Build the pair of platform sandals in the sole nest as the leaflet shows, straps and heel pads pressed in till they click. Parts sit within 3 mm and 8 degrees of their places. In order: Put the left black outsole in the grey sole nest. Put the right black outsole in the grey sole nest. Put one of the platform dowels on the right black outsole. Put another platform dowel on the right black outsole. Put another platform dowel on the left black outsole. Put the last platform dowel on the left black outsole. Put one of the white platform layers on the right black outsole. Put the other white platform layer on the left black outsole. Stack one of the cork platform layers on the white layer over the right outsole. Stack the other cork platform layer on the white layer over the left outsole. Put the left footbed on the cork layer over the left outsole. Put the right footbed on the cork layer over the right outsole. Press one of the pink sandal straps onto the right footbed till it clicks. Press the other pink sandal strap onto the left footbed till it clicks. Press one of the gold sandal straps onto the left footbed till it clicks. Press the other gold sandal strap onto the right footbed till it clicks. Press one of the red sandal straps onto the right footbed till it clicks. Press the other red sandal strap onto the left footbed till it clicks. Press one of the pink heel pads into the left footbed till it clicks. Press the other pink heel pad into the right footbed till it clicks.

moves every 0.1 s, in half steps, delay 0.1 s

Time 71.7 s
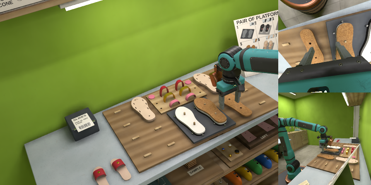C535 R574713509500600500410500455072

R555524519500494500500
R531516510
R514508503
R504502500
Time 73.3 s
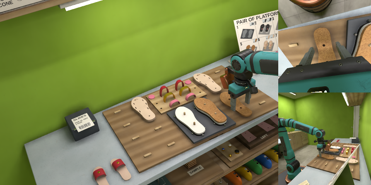C535 R585721513500600500412500452072

R501514498
hold
R501502498500500500460
R501500498500500500460
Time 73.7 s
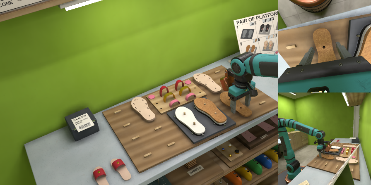C535 R585724513500600500412500452072

R501498498500500500460
R501498498500500500460
R501496498500500500490
R500490500500500500490
R496480498500500500490
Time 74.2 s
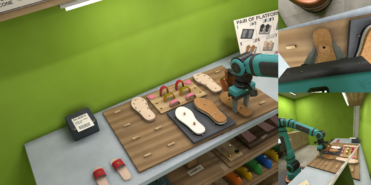C535 R585724513500600500412500452051

R481462489
R459448480
R420440463
R386442449
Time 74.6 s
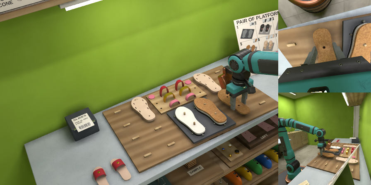C535 R581718512500600500412500452051

R362452440
R353466435
R349480433
R351490434499502502500
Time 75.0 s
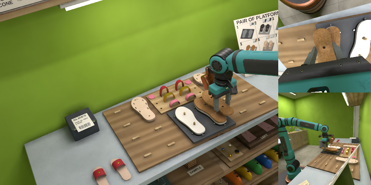C535 R560711503501600500412501452051

R359500436
R372506442
R399510455
R428512465
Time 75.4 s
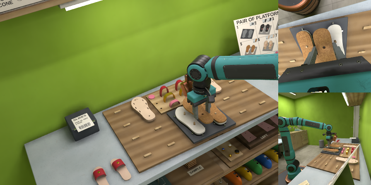C535 R537711493501600500412501452051

R459510480
R481508490
R495506497
hold
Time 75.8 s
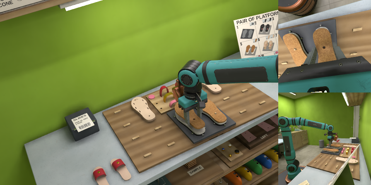C535 R530713489500600500412500453051

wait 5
R503496499
hold
hold
R503500499
R503504499
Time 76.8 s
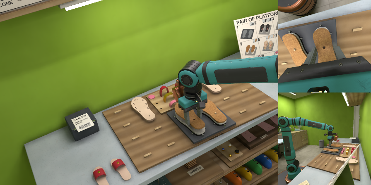C535 R530713490500600500412500453051

R503510499
R503514499502500501500
R503518499
R503520499
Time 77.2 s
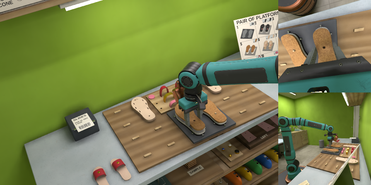C535 R530715490500600500412500453051

R503516499
R503512499
hold
hold
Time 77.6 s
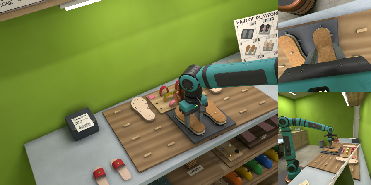C535 R530718490500600500412500453051

hold
R501500498500500500510
R501500498500500500508
hold
hold
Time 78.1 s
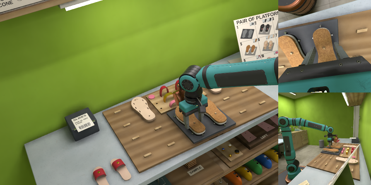C535 R530719490500600500412500453059

R502494501
R502484501
R499472502
R484464509
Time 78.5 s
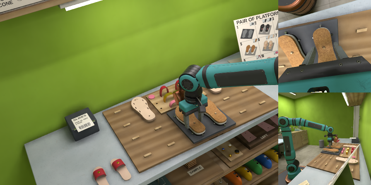C535 R530718490500600500412500453059

R465464522
R432472543
R403480562500500500513
R382492575
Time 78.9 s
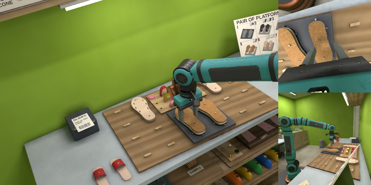C535 R523712494500600500412500453059

R373500579
R372508581
R373512579
R377516577
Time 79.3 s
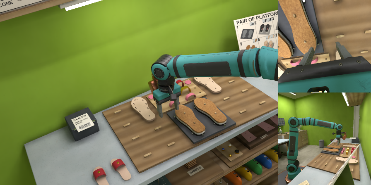C535 R503713507500600500412500453072

R383518573
R401518562499498502500
R421516550
R451512532
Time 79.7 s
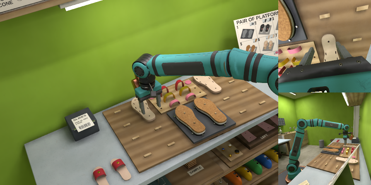C535 R484716518500600500412500452072

R473508520502500501500
hold
R496500503
hold
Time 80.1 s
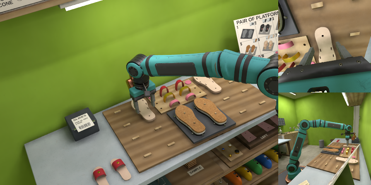C535 R479717522500600500412500452072

hold
R503498499
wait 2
R503508499
R503520499
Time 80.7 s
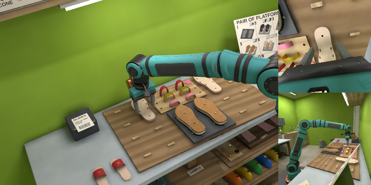C535 R479718522500600500412500452072

R503528499
R503530499
R503522499
R503514499
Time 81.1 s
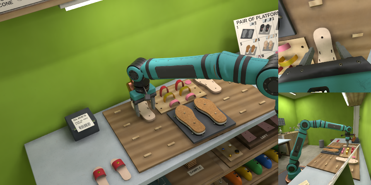C535 R479722522500600500412500452072

R502506501
R502502501499500502460
R502500501499500502460
R503498499500500500460
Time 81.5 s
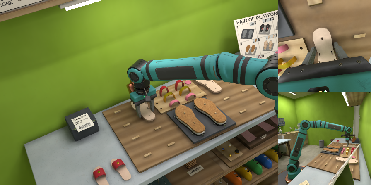C535 R479724522500600500412500452052

R503496499500500500490
R503496499500500500490
R503490499500500500490
R505480498
R520472488
R541466475
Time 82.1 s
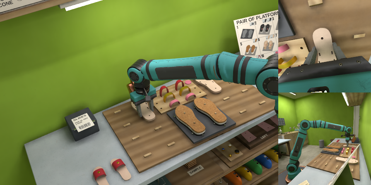C535 R479723522500600500412500452052

R577462451
R610460433
R630460421
R640464415
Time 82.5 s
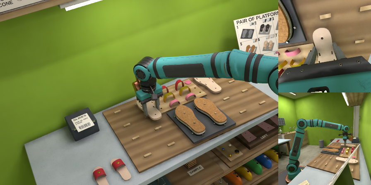C535 R489718515500600500412500452052

R640472415
R638478414
R632486417500502500500
R621492425
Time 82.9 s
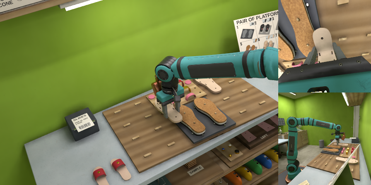C535 R511713502499600500412500452052

R596496441
R568500457
R538502475498500499500
R517504489
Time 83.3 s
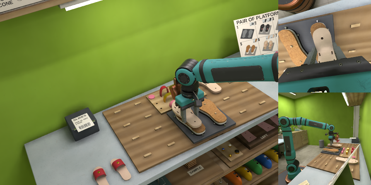C535 R528713491499600501412499453052

hold
hold
hold
R503496499
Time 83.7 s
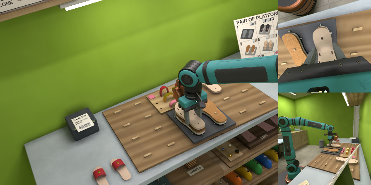C535 R530713490500600500412500453052

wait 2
R503500499
R501504498
R501510498
R501512498
R503512499
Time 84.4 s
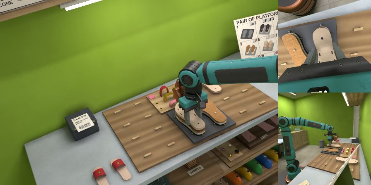C535 R530714490500600500412500453052

R503510499
hold
hold
hold
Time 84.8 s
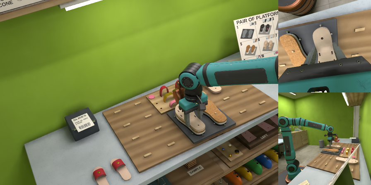C535 R530716490500600500412499453052

R501500498500500500510
R501500498500500500508
hold
hold
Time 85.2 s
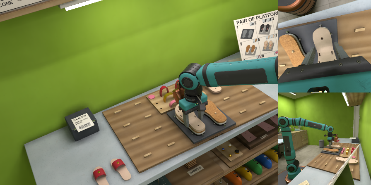C535 R530717490500600500412500453062

R503496499
R503486499
R504474502
R509460516
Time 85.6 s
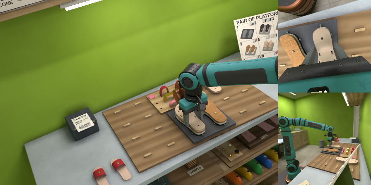C535 R530716490500600500412500453060

R519452537
R535454574500504500500
R551466607500506500512
R562482635
